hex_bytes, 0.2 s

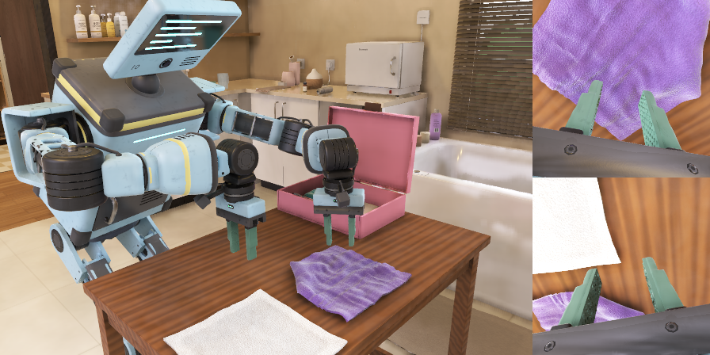R -63 452 879, 3 100 -4, -69 5 73, 46. L 161 471 954, 5 100 -1, -96 5 27, 41. Base. Camera 1287, -1 31 95, 100 3 0

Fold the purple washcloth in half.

75375581B7D47FD7FF9527287827FE7E08219BC9AB800800800
